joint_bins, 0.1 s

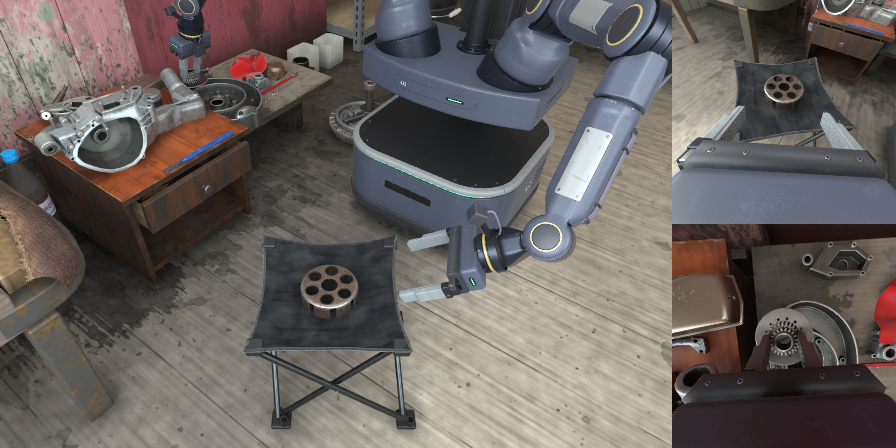R joints 47 50 -24 73 1 27 29, 321 -710 123, 1 -28 -96, -100 -4 0, 38. L joints 30 68 7 68 48 52 49, 618 220 148, 37 -78 -50, -91 -42 0, 110. Torso joints 88. Camera 1150 460 773, -59 -45 -68, -61 79 0

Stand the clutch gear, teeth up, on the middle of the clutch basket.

126 116 130 135 125 131 118 66 128 128 128 128 128 128 128 255 128
